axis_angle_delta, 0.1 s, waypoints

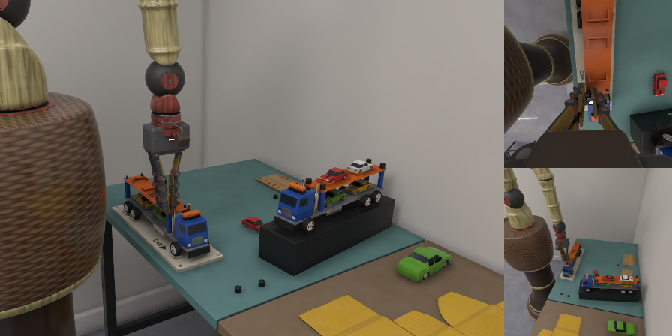R 323 -116 120, 1 0 -100, 97 -22 1, 12. Base. Camera -354 -944 573, 72 62 -33, 66 -75 4

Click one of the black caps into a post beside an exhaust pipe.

position: -0.1 0.1 -0.2; rotation: 0.25 0.95 0.17 0.2; gripper: 0.7
base: 0.0 0.0 0.0
